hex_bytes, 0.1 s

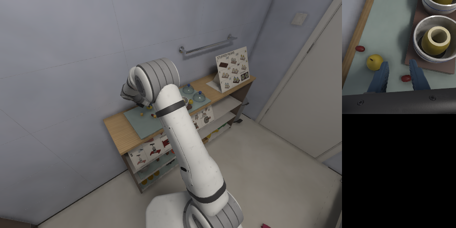R -130 564 670, 38 78 50, 80 1 -60, 34. Camera 1472, 0 70 71, 100 0 0

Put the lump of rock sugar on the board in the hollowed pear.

70B7737B07B77FE844B14
